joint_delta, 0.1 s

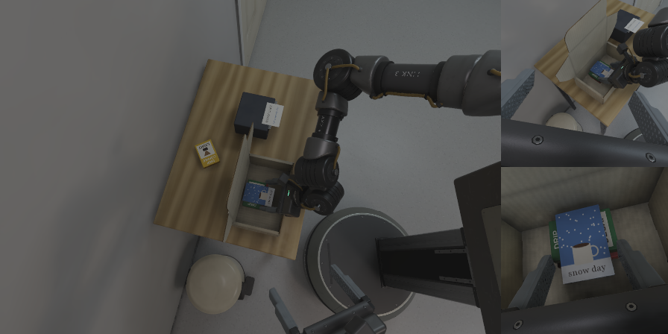R joints 49 34 -92 109 -45 -83 -34, 494 -211 51, 67 -17 -72, -24 -97 0, 72. L joints 90 30 -74 140 -65 -27 -67, 444 13 403, 41 -68 -61, -91 -29 -29, 110. Torso joints 888. Base. Camera 525 -33 953, 2 -29 -96, -100 1 -2

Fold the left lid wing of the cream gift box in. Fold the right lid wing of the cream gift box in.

R498500502500499499499500 L500500500500500500501500 B500500500
